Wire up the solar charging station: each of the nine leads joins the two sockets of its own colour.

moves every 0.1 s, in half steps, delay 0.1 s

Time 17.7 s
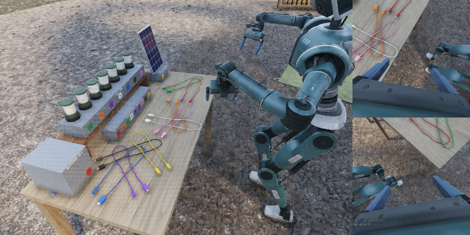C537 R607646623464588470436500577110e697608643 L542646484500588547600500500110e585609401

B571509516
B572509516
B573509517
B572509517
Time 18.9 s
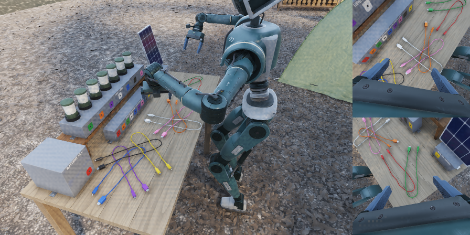C537 R518646635468588466427500568110e607608665 L470646489495588546599500512110e525609412

B517502503
hold
hold
hold
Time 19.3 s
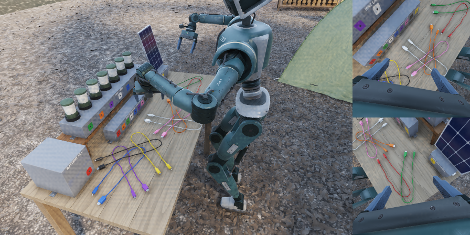C537 R511646636468588466427500568110e602608666 L465646489494588546599500513110e521609412

hold
hold
R501504489501494498460
R502510474503486499460
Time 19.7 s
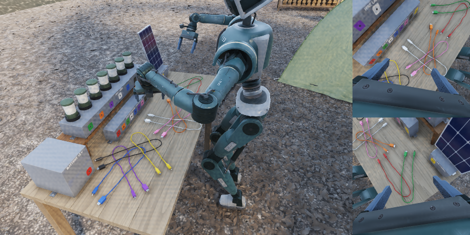C537 R512646636468588466427500568110e602608666 L465646489494588546599500513110e522609412

R506522445504468497460
R508532419506454496460
R510540397509442496460
R511546387511434497460
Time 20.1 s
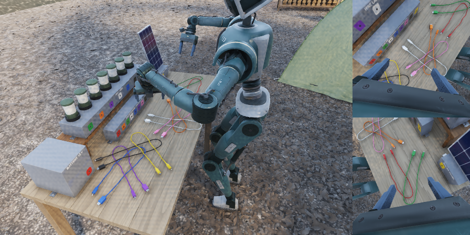C537 R513651623479590462412500547075e593615666 L465646489494588546599500513110e522609412

R511548382511430497460
R510548384511430497460
R510546384512430499463
R510546384513430502500e396540453
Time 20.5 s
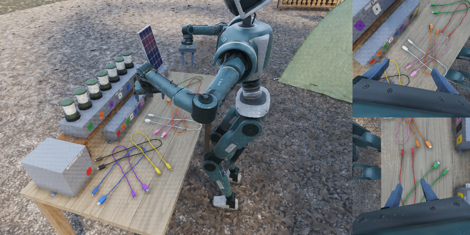C537 R515661598501593464400500499039e572626659 L465646489494588546599500513110e522609412

R509546386512432504500
R507548386509432505500
R507548386509432505500
R506548388508432506500
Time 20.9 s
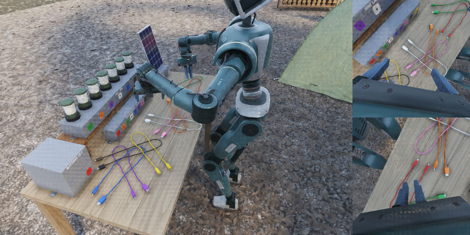C537 R517671574514596475413500451016e550633644 L465646489494588546599500513110e522609412

R504550396507436508500
R504554410505442507500
R503552434502456505500
R502548456501468503500
